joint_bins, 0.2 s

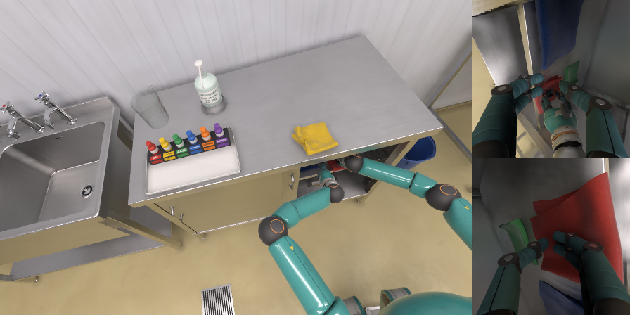R joints 112 31 -73 53 41 -63 -107, 811 -88 568, 63 -15 -76, -74 19 -65, 5, tips 0 -12 146, 12 10 146, -12 10 147. L joints 129 55 -99 101 -139 54 93, 705 58 650, 72 -16 -68, 68 -4 73, 25, tips 0 22 146, 12 -20 147, -12 -21 147. Torso joints 185. Base. Camera 260 365 1665, 53 6 -85, -17 -97 -18

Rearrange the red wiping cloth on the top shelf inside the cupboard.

128 129 129 122 130 133 123 14 128 128 128 128 128 128 128 128 128 128 128 128 128 128 128 128 50 128 128 128 128 128 128 128 128 128 128 128 128 128
